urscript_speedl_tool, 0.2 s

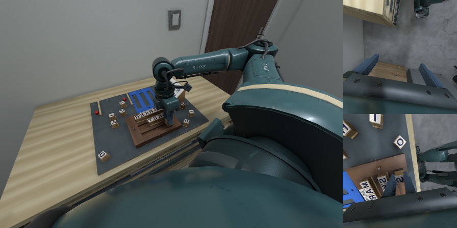R -13 362 320, 7 99 -11, 48 -13 -87, 21. L -528 285 -170, -1 100 1, 48 1 -88, 110. Base. Head -46 46. Camera 432, 0 72 70, 100 0 0

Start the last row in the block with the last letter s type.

speedl(in_tool([0.000, -0.007, 0.024, 0.00, 0.00, 0.00]), a=5) # right
rq_move(255) # right
speedl(in_tool([0.000, 0.000, 0.000, 0.00, 0.00, 0.00]), a=5) # left
rq_move(0) # left
set_base([0.000, 0.000, 0.00])
set_head([0.00, 0.00])
